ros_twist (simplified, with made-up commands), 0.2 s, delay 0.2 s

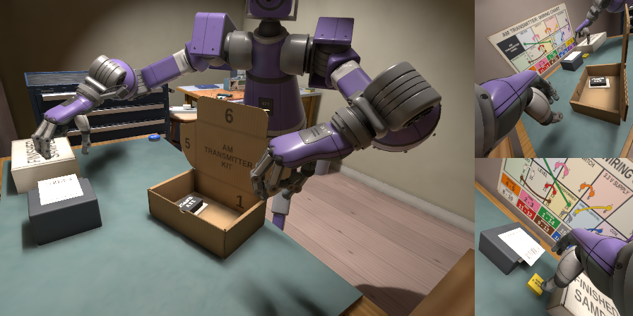R 535 -384 136, 17 -6 -98, 91 -38 18, 70, tips 15 4 125, 24 89 126, 7 89 126, -10 40 66. L 604 146 186, -7 -24 -97, -44 88 -18, 26, tips 15 -27 124, 24 -67 125, 6 -68 125, -10 -40 66. Base. Camera 1002 198 419, -87 -27 -41, -31 95 5

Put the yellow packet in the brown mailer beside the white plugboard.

right_twist: {linear: {x: -0.001, y: 0.000, z: -0.071}, angular: {x: 0.03, y: 0.02, z: -0.24}}
right_gripper: {position: 0.070}
right_thumb: {thumb_x: 0.000, thumb_y: 0.000, thumb_z: 0.000}
right_index: {index_x: 0.000, index_y: 0.000, index_z: 0.000}
right_middle: {middle_x: 0.000, middle_y: 0.000, middle_z: 0.000}
right_ring: {ring_x: 0.000, ring_y: 0.000, ring_z: 0.000}
left_twist: {linear: {x: 0.000, y: 0.000, z: 0.000}, angular: {x: 0.00, y: 0.00, z: 0.00}}
left_gripper: {position: 0.026}
left_thumb: {thumb_x: 0.000, thumb_y: 0.000, thumb_z: 0.000}
left_index: {index_x: 0.000, index_y: 0.000, index_z: 0.000}
left_middle: {middle_x: 0.000, middle_y: 0.000, middle_z: 0.000}
left_ring: {ring_x: 0.000, ring_y: 0.000, ring_z: 0.000}
cmd_vel: {linear: {x: 0.000, y: 0.000}, angular: {z: 0.00}}
